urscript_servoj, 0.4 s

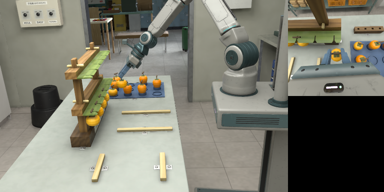R joints 49 34 40 117 11 -1 -44, 627 -98 162, 64 14 -75, 20 -98 0, 30. Torso joints 582. Base. Camera 280 1264 581, 16 -92 -36, -99 -15 -5
servoj([0.8634, 0.5966, 0.7059, 2.0471, 0.1952, -0.0145, -0.7727])
rq_move(184)
set_torso([0.582])
set_base([0.000, 0.000, 0.0000])

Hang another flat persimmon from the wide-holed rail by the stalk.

servoj([0.4026, 0.5252, 0.3992, 2.0442, 0.3851, -0.1011, -0.6403])
rq_move(185)
set_base([0.000, 0.000, 0.0001])
